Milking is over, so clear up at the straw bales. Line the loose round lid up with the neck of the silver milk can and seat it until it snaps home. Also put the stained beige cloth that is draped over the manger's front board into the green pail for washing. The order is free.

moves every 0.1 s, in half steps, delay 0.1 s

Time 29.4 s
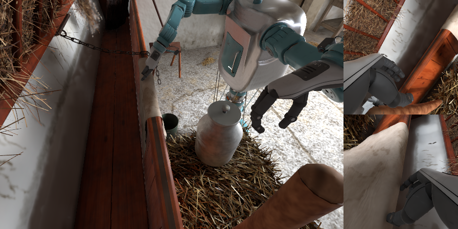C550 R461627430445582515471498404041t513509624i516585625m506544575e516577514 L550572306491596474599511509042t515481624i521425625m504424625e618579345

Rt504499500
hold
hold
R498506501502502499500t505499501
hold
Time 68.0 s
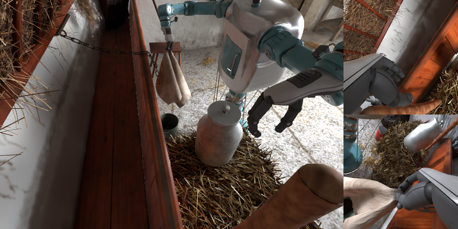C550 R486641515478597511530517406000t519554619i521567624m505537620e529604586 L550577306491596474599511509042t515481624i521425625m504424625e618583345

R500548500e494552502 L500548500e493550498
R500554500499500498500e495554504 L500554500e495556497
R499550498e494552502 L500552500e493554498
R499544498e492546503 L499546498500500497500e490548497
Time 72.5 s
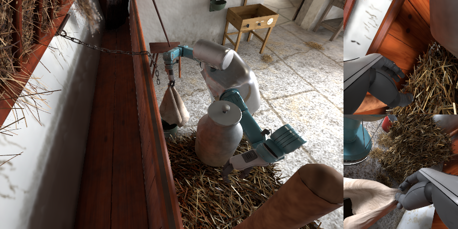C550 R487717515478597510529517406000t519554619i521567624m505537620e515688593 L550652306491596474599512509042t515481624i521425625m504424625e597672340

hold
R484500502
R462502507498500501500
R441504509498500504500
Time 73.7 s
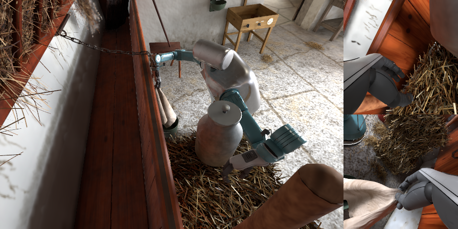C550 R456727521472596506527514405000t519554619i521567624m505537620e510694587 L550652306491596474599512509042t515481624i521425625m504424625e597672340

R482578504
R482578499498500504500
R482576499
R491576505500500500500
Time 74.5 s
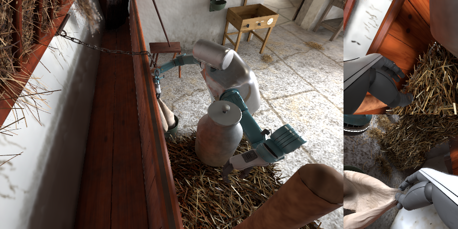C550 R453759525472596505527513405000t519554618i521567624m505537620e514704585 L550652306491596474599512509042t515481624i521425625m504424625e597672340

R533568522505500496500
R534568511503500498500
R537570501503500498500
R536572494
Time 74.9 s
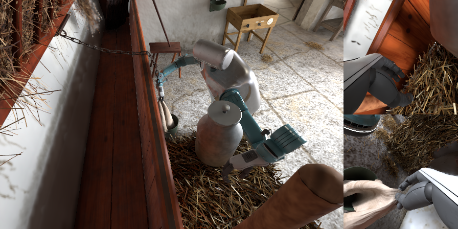C550 R460773529473596507528515405000t519554618i521567624m505537620e519707587 L550652306491596474599512509042t515481624i521425625m504424625e597672340

R534574491504500499500
R530574486
R528574483503500500500
R523574481503500500500
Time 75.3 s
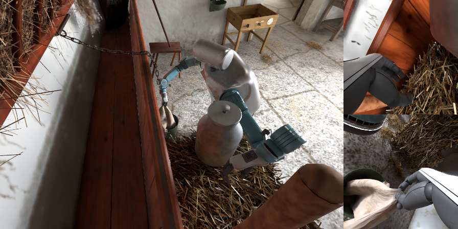C550 R467789527474596510528517406000t519554618i521567624m505537620e522713585 L550652306491596474599512509042t515481624i521425625m504424625e597672340

R521574481504502502500
R515576480504502505500
R513578482504502505500
R509578485504502505500
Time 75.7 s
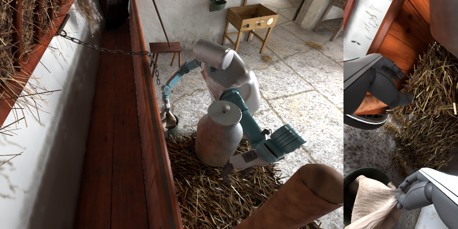C550 R471805523473595512527520406000t519554618i521567624m505537620e524720579 L550652306491596474599512509042t515481624i521425625m504424625e597672340

R506578488505502506500
R504580489505502506500
R504580492504500505500
R502580496504500505500
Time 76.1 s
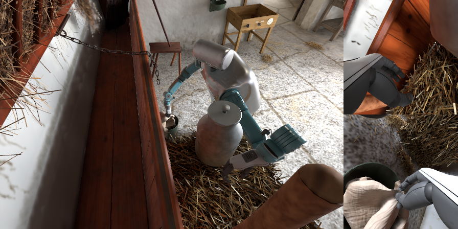C550 R472822520469594516525524406000t518554618i521567624m505537620e524728570 L550652306491596474599512509042t515481624i521425625m504424625e597672340

R500580497502502506500
R500572497
R500558500502502503500
R498536501
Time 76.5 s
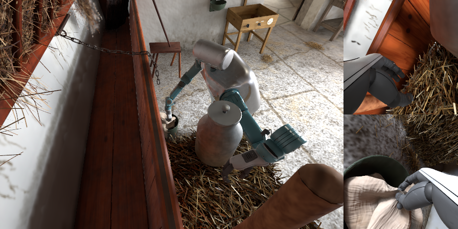C550 R472837520467593517524525406000t518554618i521567624m505537620e524735557 L550652306491596474599512509042t515481624i521425625m504424625e597672340

Rt500508496i500490497m500501501
R500502500t499501500i500495499m499504502
Rt498497502i500498500m499505503
Rt498497501
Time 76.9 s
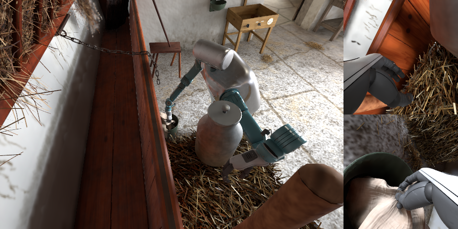C550 R472840520466592518523526406000t518554619i521567624m505539621e523736552 L550652306491596474599512509042t515481624i521425625m504424625e597672340

hold
hold
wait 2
R504478499495498494500
R509452495492498486500
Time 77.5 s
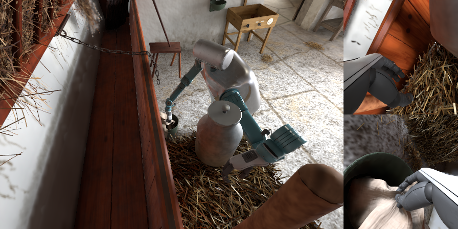C550 R472840520466592518523527406000t517552619i521567625m504540622e523736552 L550652306491596474599512509042t515481624i521425625m504424625e597672340

R516428495487498480500t500501500i500497499m500501500
R519412492486496476500t500504498i499495498m500500499
R524406491484496474500t500507497i499493498m500499499
R527406489483496472500t501509495i499492497m500498499
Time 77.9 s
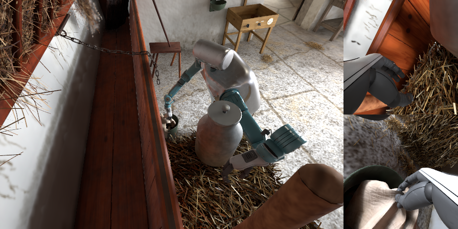C550 R475827519478597510527516405000t517552619i521566624m505540622e524732563 L550652306491596474599512509042t515481624i521425625m504424625e597672340

R534410488483496472500t501511494i500490497
R538412487483496472500t502514492i500488496m501498499
R546416484486498473500
R552422482487498474500e502472534
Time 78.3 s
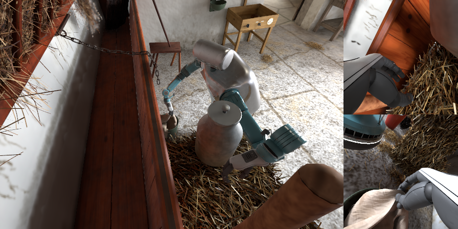C550 R483808516497600498531499405000t517553619i521566624m505538621e524725573 L550652306491596474599512509042t515481624i521425625m504424625e597672340

R561430480490496477500
R568436479492496481500
R575444476495496481500
R577450475498498484500
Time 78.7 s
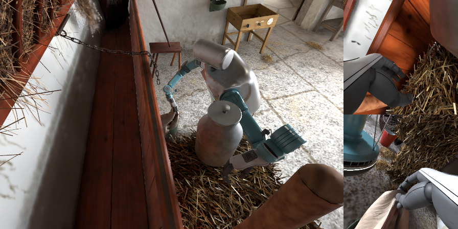C550 R496793511512599491532487406000t517554619i521566624m505538620e526720581 L550652306491596474599512509042t515481624i521425625m504424625e597672340

R583456475500498490500
R585460476501498492500
R588464482503498495500
R591468492506498498500
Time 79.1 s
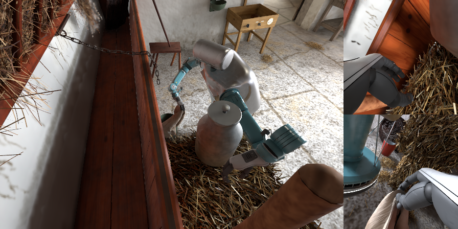C550 R513783506521597491533484407000t517554618i521566624m505538620e530716586 L550652306491596474599512509042t515481624i521425625m504424625e597672340

R588470511511496501500t502512493
R585476532514496504500
R570482556515498506500
R556488573516498508500
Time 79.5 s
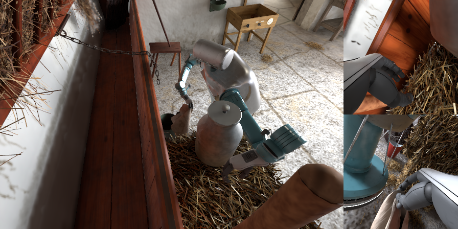C550 R531777508520598499535492407000t517554618i521566624m505538620e535710593 L550652306491596474599512509042t515481624i521425625m504424625e597672340

R537494585516498508500
R522496592515498509500
R506496595513498510500
R491496594510498510500
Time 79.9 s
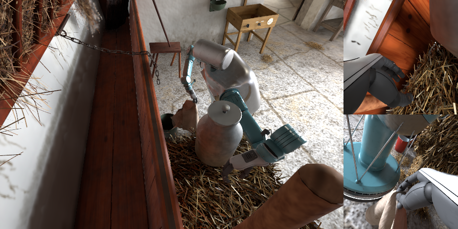C550 R540776525514599510536505407000t516554618i521566624m505538620e538693602 L550652306491596474599512509042t515481624i521425625m504424625e597672340

R477496593510500510500
R464498590510500510500
R452496581509500511500
R440494573507500512500
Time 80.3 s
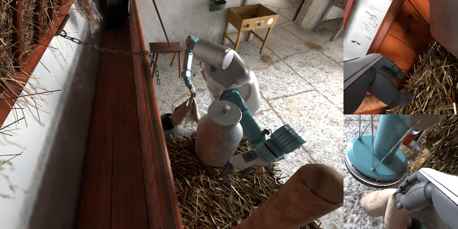C550 R536775545506598518535514408000t516554618i521566624m505538620e536673605 L550652306491596474599512509042t515481624i521425625m504424625e597672340

R428490560506500513500
R418486542503500513500
R412482514501500514500
R413476487501502514500
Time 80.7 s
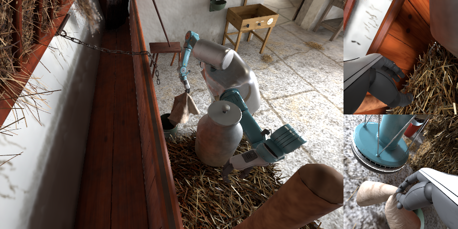C550 R521773558497598521534521408000t516554618i521566624m505538620e535665604 L550652306491596474599512509042t515481624i521425625m504424625e597672340

R419472465500502513500
R425470450499502511500
R430470438499502508500
R435472434499500508500
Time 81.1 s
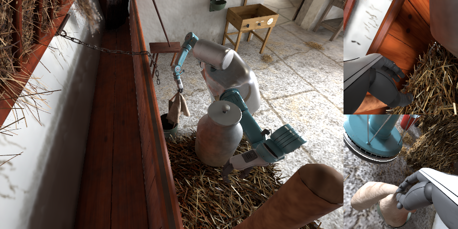C550 R503768552489597521531524408000t516554618i521566624m505538620e535671604 L550652306491596474599512509042t515481624i521425625m504424625e597672340

R434474433500500510500
R434478433497502510500e472586474
R432484431497502510500
R435492434497500510500
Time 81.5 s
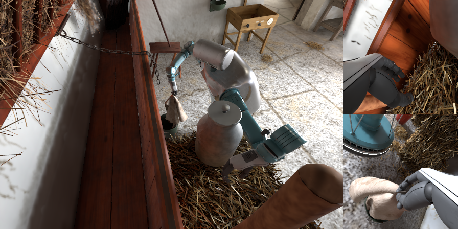C550 R489763538483596521529525407000t516555618i521566624m505538620e532689601 L550652306491596474599512509042t515481624i521425625m504424625e597672340

R449506446498500507500
R466516463498500507500
R482512481
hold
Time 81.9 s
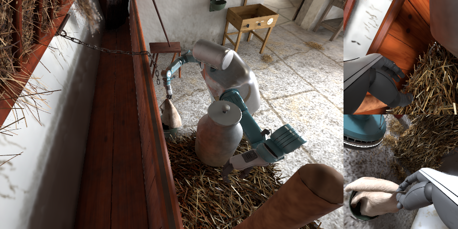C550 R478764527478596520527525407000t516555618i521566624m505538620e525703593 L550652306491596474599512509042t515481624i521425625m504424625e596672340

R500500500
hold
hold
hold
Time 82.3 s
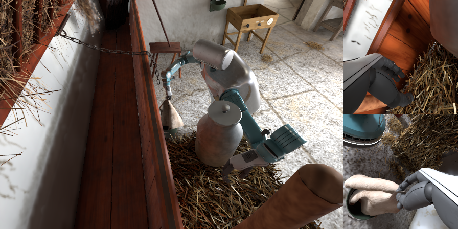C550 R477764527477595519527525407000t516555618i521566624m505538620e524704592 L550652306491596474599512509042t515481624i521425625m504424625e596672340

hold
hold
hold
hold
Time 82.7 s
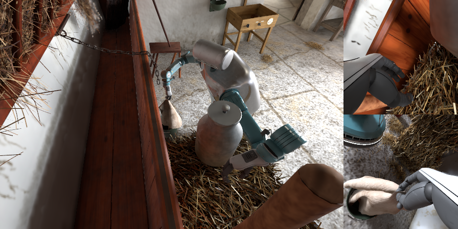C550 R477764527477595519527525407000t516555618i521566624m505538620e524704592 L550652306491596474599512509042t515481624i521425625m504424625e596672340

hold
hold
hold
hold
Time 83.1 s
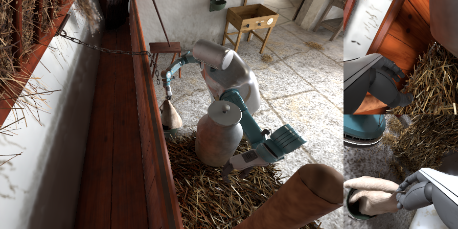C550 R477764527477595519527525407000t516555618i521566624m505538620e524704592 L550652306491596474599512509042t515481624i521425625m504424625e596672340

hold
hold
hold
hold
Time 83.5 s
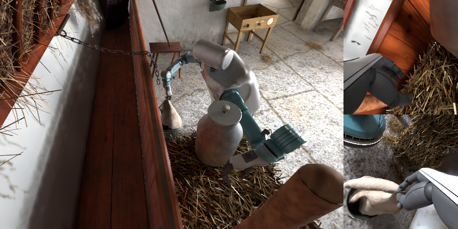C550 R477764527477595519527525407000t516555618i521566624m505538620e524704592 L550652306491596474599512509042t515481624i521425625m504424625e596672340

hold
hold
hold
hold
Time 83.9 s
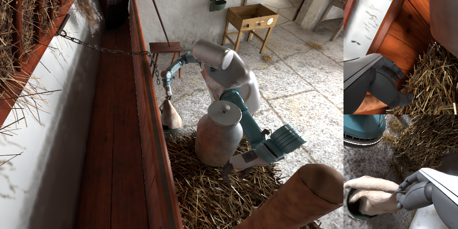C550 R477764527477595519527525407000t516555618i521566624m505538620e524704592 L550652306491596474599512509042t515481624i521425625m504424625e596672340

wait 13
R497496500
R484486500498502507500
R466474499497502512500
R450466499495502517500
R440464499497502518500
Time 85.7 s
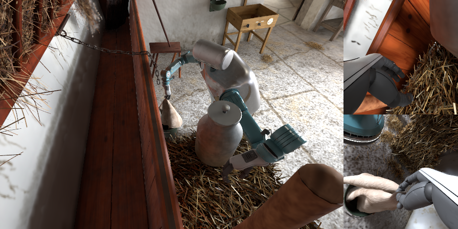C550 R474761527473594519525526407000t516555618i521566624m505538620e524703592 L550652306491596474599512509042t515481624i521425625m504424625e596672340

R435466498497502518500
R433472499497502518500
R430478499495500517500
R428482499495500517500
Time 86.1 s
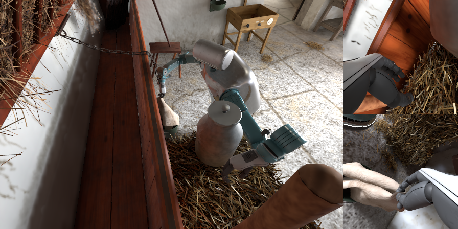C550 R460755526462591517520526406000t516555618i521566624m505538620e521704590 L550652306491596474599512509042t515481624i521425625m504424625e596672340

R428488499497502515500
R426492500497502515500
R426494500497502512500
R429496498497502512500
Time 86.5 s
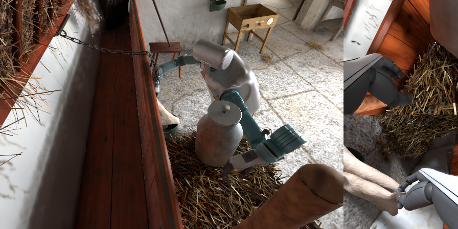C550 R444752526452587515517526405000t516555618i521566624m505538620e516706585 L550652306491596474599512509042t515481624i521425625m504424625e596672340

R443500499497500510500
R467506501
R511508501500500500500
R551510500502500496500
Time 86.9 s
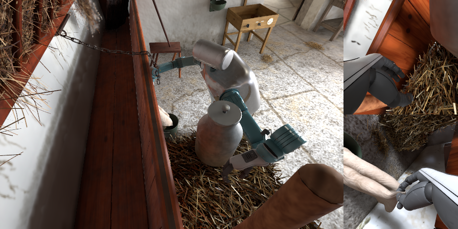C550 R432752527447584513515525404000t516555618i521566624m505538620e511708580 L550652306491596474599512509042t515481624i521425625m504424625e596672340

R572508501502500493500
R575508501501500492500
R575510501501498492500e532480534
R572514501501498489500e529480530
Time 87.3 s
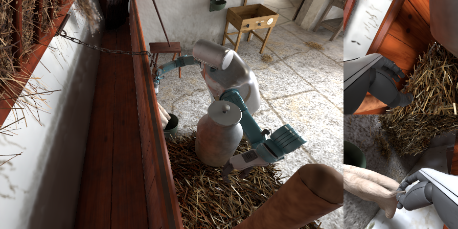C550 R445754526451586514516525405000t516555618i521566624m505538620e517707586 L550652306491596474599512509042t515481624i521425625m504424625e596672340

R571520500503498488500e524486524
R567528501502498486500
R556544499503498485500
R542554498503498485500
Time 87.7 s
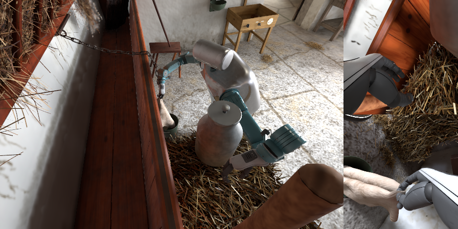C550 R460759526457589515520525405000t516555618i521566624m505538620e523704591 L550653306491596474599512509042t515481624i521425625m504424625e596672340

R526556497503498488500
R514546499501500492500
R506526501501500494500
hold
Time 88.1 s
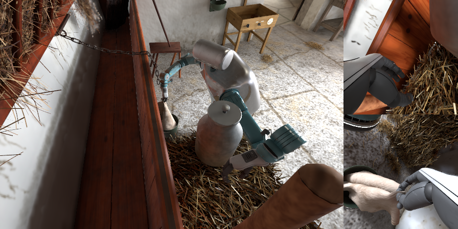C550 R467770526465592516523525406000t516555618i521566624m505538620e524708590 L550652306491596474599512509042t515481624i521425625m504424625e596672340

hold
hold
hold
hold
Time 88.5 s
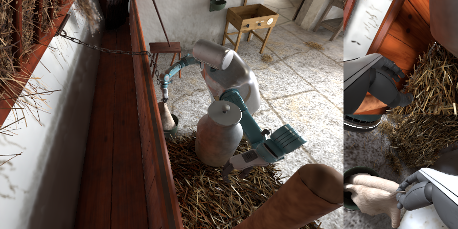C550 R467771526466593516523525406000t516555618i521566624m505538620e524708589 L550652306491596474599512509042t515481624i521425625m504424625e596672340

hold
hold
hold
hold
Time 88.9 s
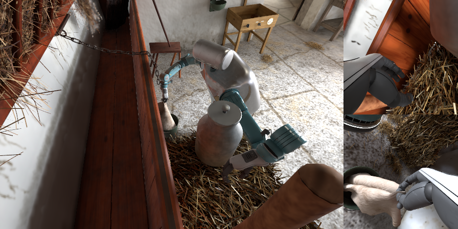C550 R467771526466593516523525406000t516555618i521566624m505538620e524708589 L550652306491596474599512509042t515481624i521425625m504424625e596672340

hold
hold
hold
hold
